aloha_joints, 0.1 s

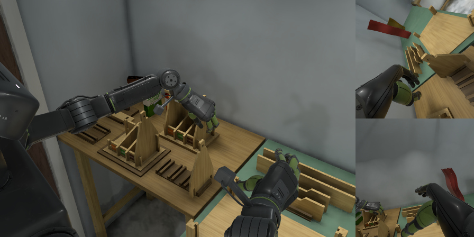R joints 24 58 1 129 -114 53 -116, 475 -210 445, 36 76 -55, 92 -18 35, 96, tips 15 -12 123, 21 106 124, 4 106 125, -13 107 122, -28 104 102. L joints 64 25 -43 52 72 -65 -67, 687 208 199, 33 13 -94, -34 94 1, 16, tips 15 -31 125, 24 -62 126, 6 -62 125, -10 -40 66, -22 -39 59. Torso joints 470. Base. Camera 5 -589 1027, 47 65 -60, 79 -61 -4
[1.122, 0.430, -0.756, 0.899, 1.249, -1.131, -1.168, 0.17, 0.015, -0.031, 0.125, 0.024, -0.062, 0.126, 0.006, -0.062, 0.125, -0.010, -0.040, 0.066, -0.022, -0.039, 0.059, 0.424, 1.013, 0.013, 2.255, -1.983, 0.933, -2.033, 1.00, 0.015, -0.012, 0.123, 0.021, 0.106, 0.124, 0.004, 0.106, 0.125, -0.013, 0.107, 0.122, -0.028, 0.104, 0.102, 0.470, 0.000, 0.000, 0.000]

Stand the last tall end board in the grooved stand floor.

[1.168, 0.345, -0.762, 0.775, 1.285, -1.206, -1.194, 0.17, 0.015, -0.030, 0.125, 0.024, -0.062, 0.126, 0.006, -0.062, 0.125, -0.010, -0.040, 0.066, -0.022, -0.039, 0.059, 0.424, 1.013, 0.013, 2.255, -1.982, 0.933, -2.033, 1.00, 0.015, -0.012, 0.123, 0.021, 0.106, 0.124, 0.004, 0.106, 0.125, -0.013, 0.107, 0.122, -0.028, 0.104, 0.102, 0.470, 0.000, 0.000, 0.000]
